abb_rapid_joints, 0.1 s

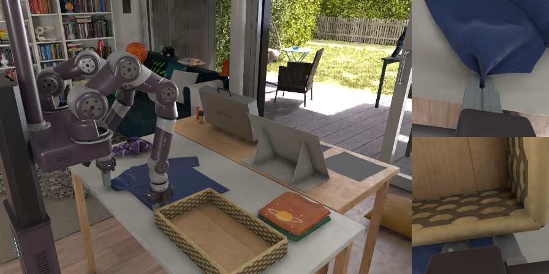R joints 7 52 63 80 -1 -15 83, 282 -215 814, 1 0 -100, -100 -1 -1, 32. L joints -24 66 40 110 0 -35 24, 205 124 832, -1 0 -100, 0 -100 0, 4. Torso joints 884. Base. Camera -280 -1199 1602, 58 72 -38, 78 -63 0
T_ROB_R: MoveAbsJ [7.0,51.6,62.6,80.3,-0.9,-14.8,83.4], vmax, fine, tool0;
T_ROB_R: g_MoveTo 31.6;
T_ROB_L: MoveAbsJ [-23.7,65.7,40.1,109.7,-0.4,-35.0,24.3], vmax, fine, tool0;
T_ROB_L: g_MoveTo 4.3;
Set_torso [883.8];
Set_base [0.0,0.0,0.0];

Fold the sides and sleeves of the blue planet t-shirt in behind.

T_ROB_R: MoveAbsJ [7.1,52.3,62.4,79.6,-1.0,-14.5,83.3], vmax, fine, tool0;
T_ROB_L: MoveAbsJ [-23.7,65.6,40.0,109.7,-0.3,-34.8,24.2], vmax, fine, tool0;
T_ROB_L: g_MoveTo 0.0;
